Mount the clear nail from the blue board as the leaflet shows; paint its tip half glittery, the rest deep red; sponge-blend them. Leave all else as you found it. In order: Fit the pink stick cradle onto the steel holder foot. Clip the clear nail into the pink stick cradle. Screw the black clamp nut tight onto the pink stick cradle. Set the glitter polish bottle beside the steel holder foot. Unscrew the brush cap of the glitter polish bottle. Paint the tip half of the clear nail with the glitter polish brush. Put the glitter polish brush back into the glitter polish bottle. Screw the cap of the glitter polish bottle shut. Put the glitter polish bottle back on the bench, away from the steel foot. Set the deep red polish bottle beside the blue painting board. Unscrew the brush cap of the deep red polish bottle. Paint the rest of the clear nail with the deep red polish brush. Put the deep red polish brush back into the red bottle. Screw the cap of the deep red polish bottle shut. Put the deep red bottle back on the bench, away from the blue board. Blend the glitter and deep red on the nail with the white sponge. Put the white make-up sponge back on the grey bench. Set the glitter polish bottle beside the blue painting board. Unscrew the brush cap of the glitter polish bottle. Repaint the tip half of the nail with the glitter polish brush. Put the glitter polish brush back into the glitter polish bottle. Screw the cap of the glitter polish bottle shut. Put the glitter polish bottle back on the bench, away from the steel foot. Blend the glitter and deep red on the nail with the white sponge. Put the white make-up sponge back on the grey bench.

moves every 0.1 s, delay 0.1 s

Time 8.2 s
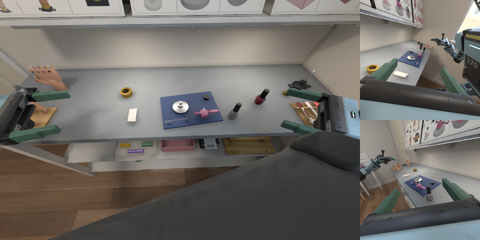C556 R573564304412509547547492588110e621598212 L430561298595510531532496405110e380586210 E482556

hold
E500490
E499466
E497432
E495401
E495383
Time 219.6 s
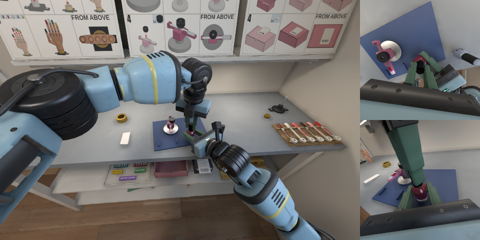C543 R509601339445529578582500558034e588616245 L511592335500600499591500458019e447533293 E499543

hold
L500502501500522500500
L500501501500545500500
L500501501501554500500
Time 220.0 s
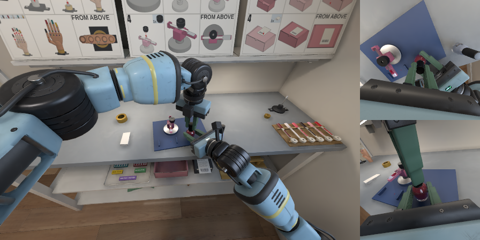C543 R509601339445529578582500558034e589616245 L511592335500600499580500440019e447533293 E499543

L500501501501554500500
L500501501500554500500
L500501501500554500500
L500501501500554500500
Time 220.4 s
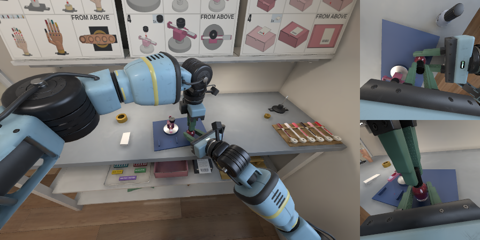C543 R509601339445529578582500558034e589616245 L511592335499600500512500401019e447535293 E499543

L500501500500554500500
L500501500500554500500
L500502500500554500500
L500502500499554500500
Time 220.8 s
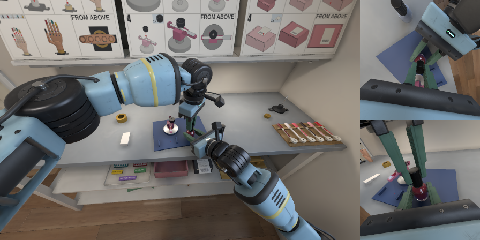C543 R509601338445529578582500558034e589616245 L511592335499600501437500422019e446536293 E499543

L500502500499554500500
L500502499500554500500
L500502499500554500500
L499502499499554500500
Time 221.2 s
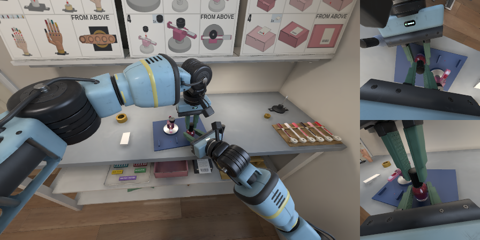C543 R509601339445529578582500558034e588616245 L511592335500600501400500491019e446537294 E499543

L499502499499550500513
L499502499499531501500
hold
L500500501500502500500
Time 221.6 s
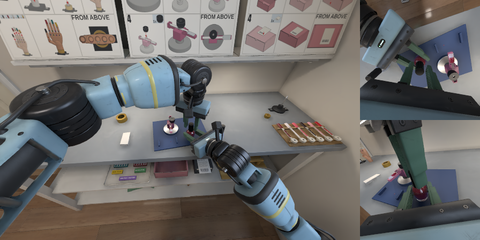C543 R509601339445530578582500558034e589616245 L511593335500600501411500546032e446538294 E499543

L500500501500496500500
L500500501500476500500
L500500500500455500500e501494500
L500500500500445500500
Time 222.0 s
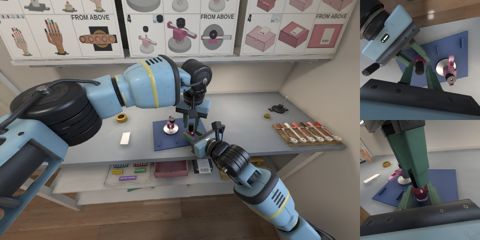C543 R509601339445530578582500558034e589616245 L511593335500600500403500525032e446538294 E499543

L500500500500443500500
L500500501500443500500
L500500501500443500500
L500500501500443500500
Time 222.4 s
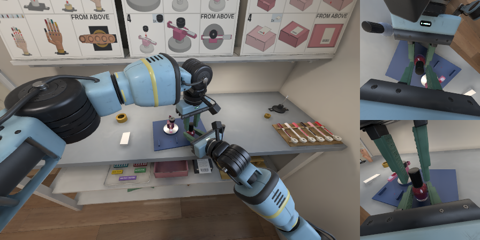C543 R509600339445530578582500558034e589616245 L511592335499600500417500445032e446536293 E499543

L500501500500443500500
L500501500500443500500
L500500500500443500500
L500500501500443500500
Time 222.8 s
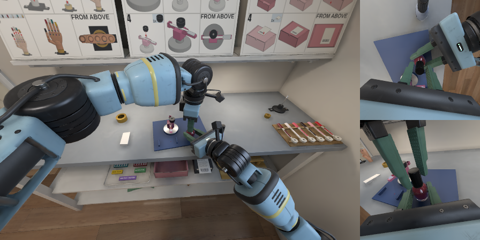C543 R509600339445530578582500558034e589616245 L511592335499600500486500401032e447535293 E499543

L500501501500443500500e500495499
L500501500500443500500
L500500500500443500500
L500500501500443500500
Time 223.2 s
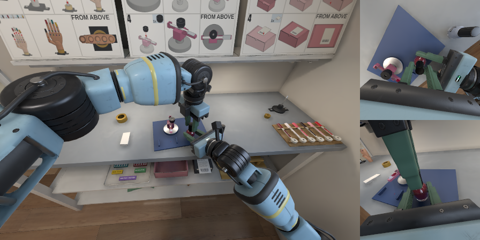C543 R509601339445530578582500558034e589616245 L511593335500600500565500424032e447534293 E499543

L500500501500443500500
L500500500500443500500
L500500500500443501500e502494499
L500501500500442501500
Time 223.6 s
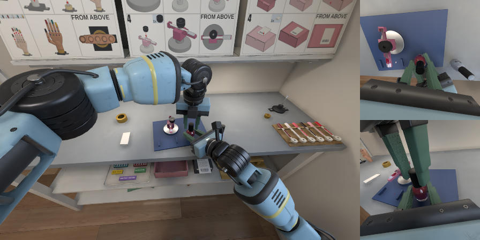C543 R509601339445530578582500558034e589616245 L511593335500600500600500499032e447533293 E499543

L501501500500443500500
L500500500500443500500
L500500501500443500500
L500500501500443500500e502493498
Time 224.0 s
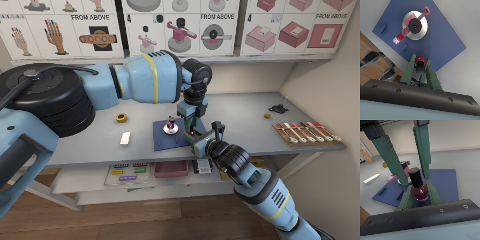C543 R509601339445530578582500558034e589616245 L511593335500600500567500575032e447531293 E499543

L500501500500447500500
L500500500500466500500
hold
hold
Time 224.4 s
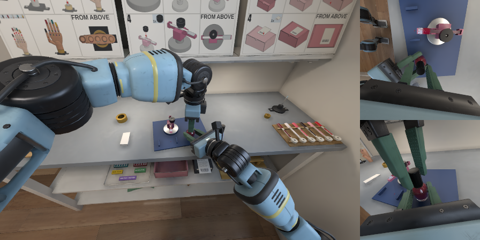C543 R509601339445530578582500558034e589616245 L511593335500600500511500599032e447528292 E499543

hold
L500501500500500500477
hold
hold
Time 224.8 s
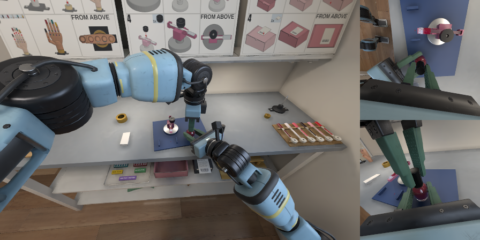C543 R509601339445529578582500558034e589616245 L511593335500600500511500599020e447528292 E499543

L500500500
L500500500499513500500
L500500500500535500500
L500500500500551500500
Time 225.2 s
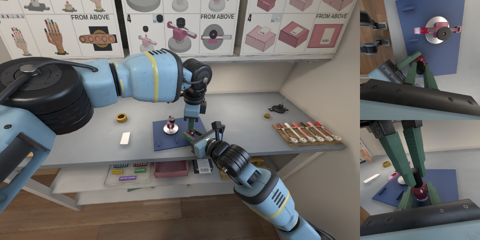C543 R509601339445530578582500558034e589616245 L511593335500600500525500597019e448529292 E499543

L500501500499556500500
L500501500499557500500
L500501500500557500500
L499501500500557500500
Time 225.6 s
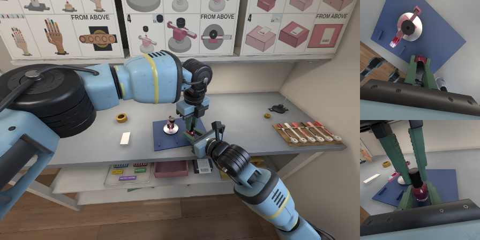C543 R509601339445530578582500558034e589616245 L511593335500600500588500547019e447531293 E499543

L499501500499557500500
L499501500499556500500
L500501500500556500500
L500501500500557500500
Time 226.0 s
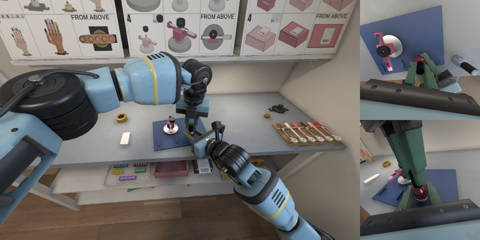C543 R509601339445530578582500558034e588616245 L511593335500600500594500466019e447533293 E499543

L499501500499557500500
L499501500499557500500
L499501500500557500500
L499501500500557500500
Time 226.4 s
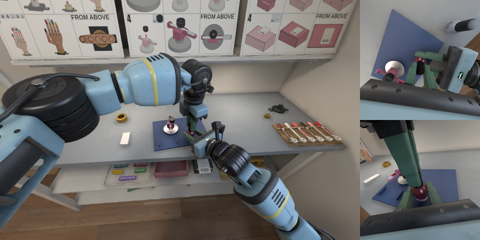C543 R509601338445530578582500558034e588616245 L511593335500600500546500411019e446535293 E499543

L500501500500557501500
L500501500500557501500
L499501500500557500500
L499501500499557500500
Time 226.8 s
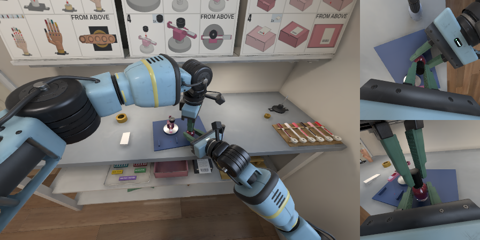C543 R509601338445529578582500558034e588616245 L511593335500600501455501411019e446536293 E499543

L499501500500557501500
L500501500500557500500
L499501500499556500500
L499501500500550500500e500499501
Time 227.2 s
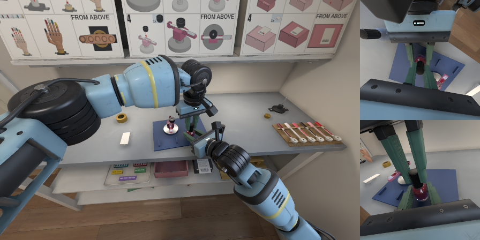C543 R509601338445530578582500558034e588616245 L511593335500600501403501475019e446537294 E499543

L499501500500540500500
L499500500500527501500
L499500500500513501500
hold
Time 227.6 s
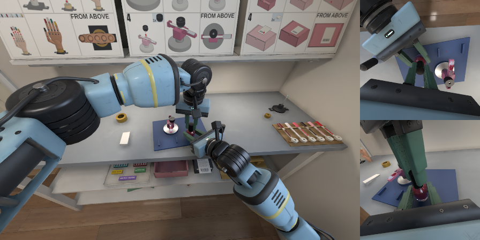C543 R509600338446530579582500557034e588616245 L511593335500600501403500524019e446537293 E499543

hold
hold
hold
Re501499500 L500500500500500500500
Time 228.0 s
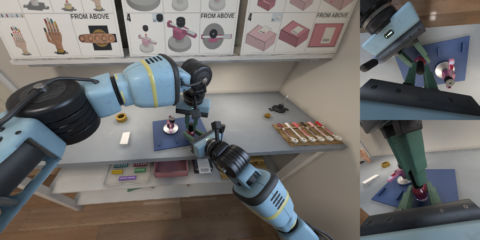C543 R509600338446530579583500556034e587617245 L511593335500600501403500525019e446537293 E499543

hold
hold
hold
L500500500500500500500
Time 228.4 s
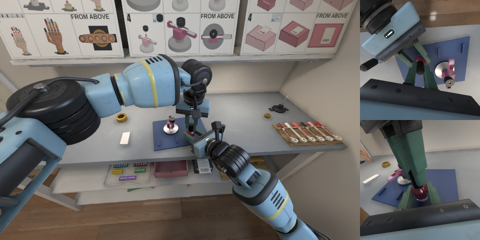C543 R509600338446530579582500557034e587617244 L511593335500600501403500524019e446537293 E499543

hold
hold
hold
L500500500500501500519
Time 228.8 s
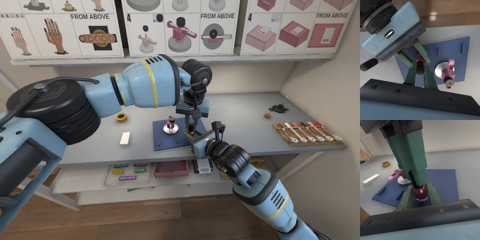C543 R509600338446530579582500557034e587617245 L511593335500600501403500523019e446537293 E499543

hold
hold
hold
hold
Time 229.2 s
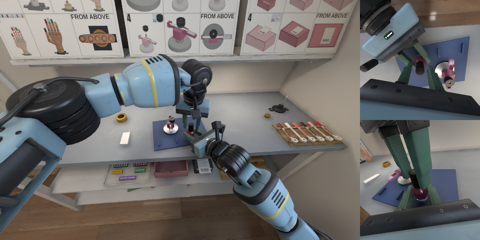C543 R509600338445530578582500558034e587617245 L511593335500600501403500524038e446537294 E499543

L500498501
L499494501500502500500
L498486500
L495478500
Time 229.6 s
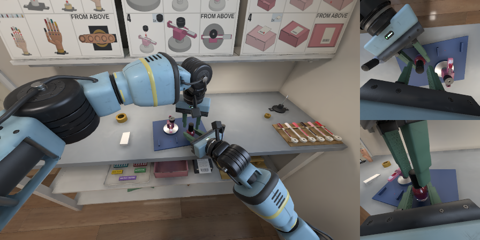C543 R509600338445530578582500558034e587617245 L511592335500600501403500525038e446536293 E499543

R501501501 L487473500
R502494501 L476474499
R504479502 L474479499
R505462502 L480487499
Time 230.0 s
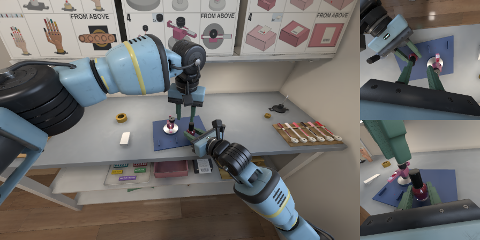C543 R510598338445531578582500558034e588616245 L504580334500600501403500526038e440531293 E499543

R509457503 L489493499
R514458504
R523466507500503500500
R532476510500506500500
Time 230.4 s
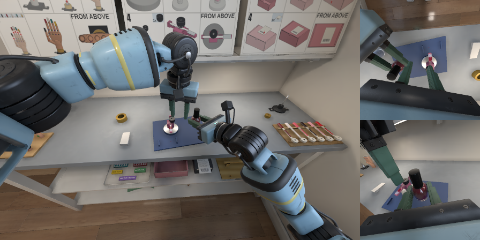C543 R513583339445531578582500558034e589611254 L500577334500600501403500526038e435529293 E499543

R540487512500508500500
R547495514500510500500e523493493
R551500515500510500500
R553501516501510500500
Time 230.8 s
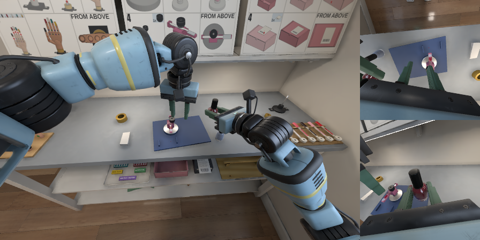C543 R533576345456531584589500546034e597607255 L500577334500600501403500526038e435529293 E499543

R552501515501510500500
R552500515500510499500
R549502514500510499500
R544507512500510500500
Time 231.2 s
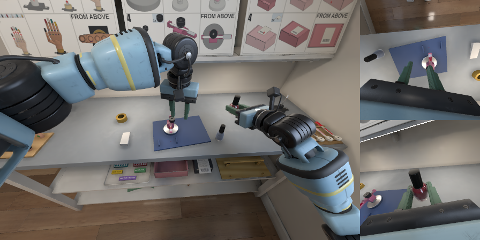C543 R553576351467531589594500535034e606605250 L500577334500600501403500526038e435529293 E499543

R537513510500508500500
R529518508500505500500
R521526506
R514531504
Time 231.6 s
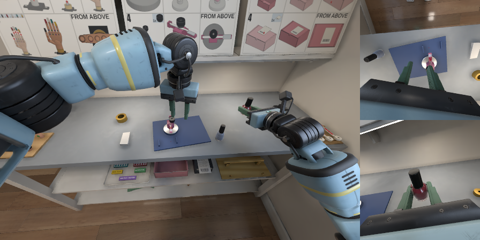C543 R569581355477531592597500524034e610605245 L500577334500600501403500526038e435529293 E499543

R508534502
R505535501e499507485
R503530500e499506489
R502521500e499504492
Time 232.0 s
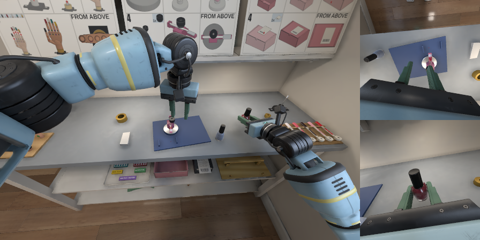C543 R574597357477531592597500524034e610608239 L500577334500600501403500526038e435529293 E499543

R500513500e498503496
R500507500e499501498
R500503500
hold
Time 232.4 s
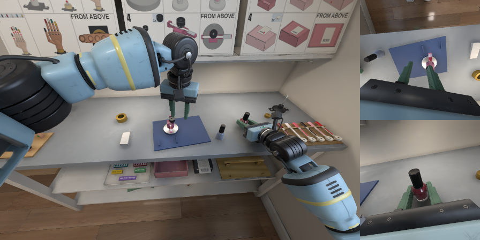C543 R574601357477530593597500524034e610609236 L500577334500600501403500526038e435529293 E499543

hold
hold
hold
hold
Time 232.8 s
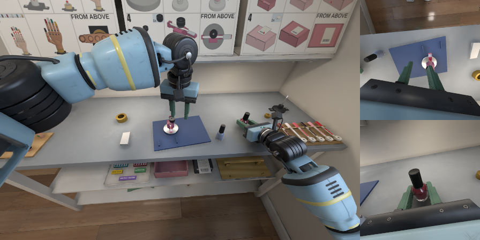C543 R574601357477530593597500524034e610609236 L500577334500600501403500526038e435529293 E499543

hold
hold
hold
hold
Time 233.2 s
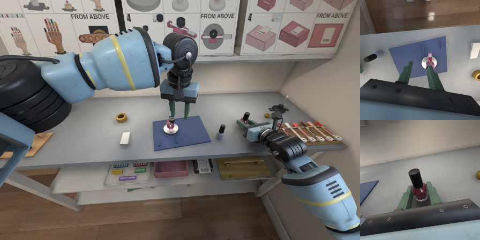C543 R574601357477530593597500524034e610609236 L500577334500600501403500526038e435529293 E499543

hold
hold
hold
hold
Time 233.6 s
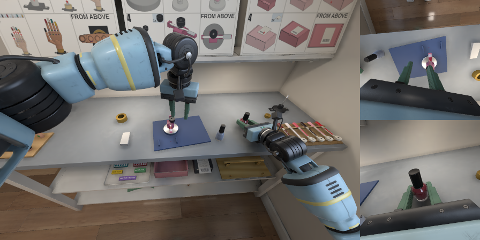C543 R574601357477530593597500524034e610609236 L500577334500600501403500526038e435529293 E499543

hold
hold
hold
hold
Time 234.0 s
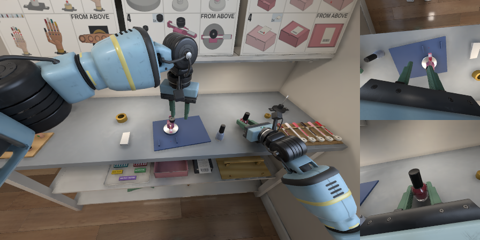C543 R574601357477530593597500524034e610609236 L500577334500600501403500526038e435529293 E499543

hold
hold
hold
hold
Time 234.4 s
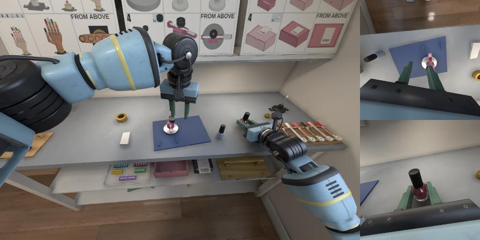C543 R574601357477530593597500524034e610609236 L500577334500600501403500526038e435529293 E499543

hold
hold
hold
hold
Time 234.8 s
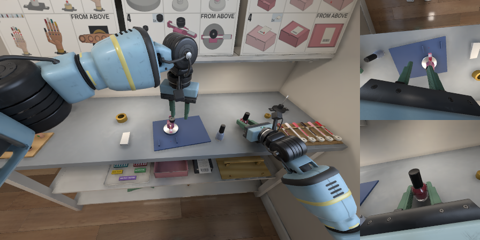C543 R574601357477530593597500524034e610609236 L500577334500600501403500526038e435529293 E499543

hold
hold
hold
hold
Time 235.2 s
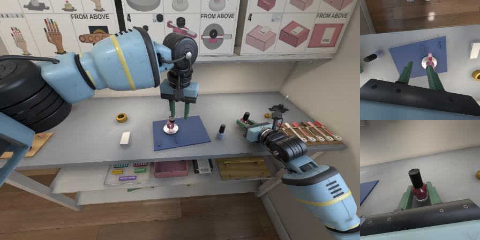C543 R574601357477530593597500524034e610609236 L500577334500600501403500526038e435529293 E499543

hold
hold
hold
hold
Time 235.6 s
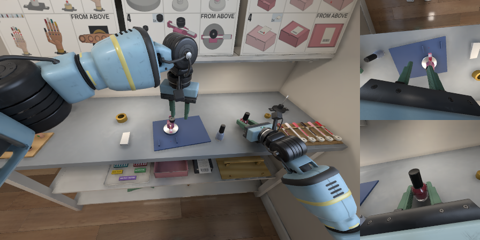C543 R574601357477530593597500524034e610609236 L500577334500600501403500526038e435529293 E499543

hold
hold
hold
hold
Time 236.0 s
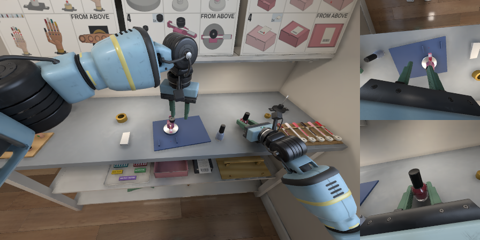C543 R574601357477530593597500524034e610609236 L500577334500600501403500526038e435529293 E499543

hold
hold
hold
hold
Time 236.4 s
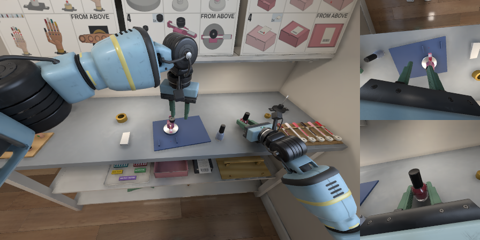C543 R574601357477530593597500524034e610609236 L500577334500600501403500526038e435529293 E499543

hold
hold
hold
hold
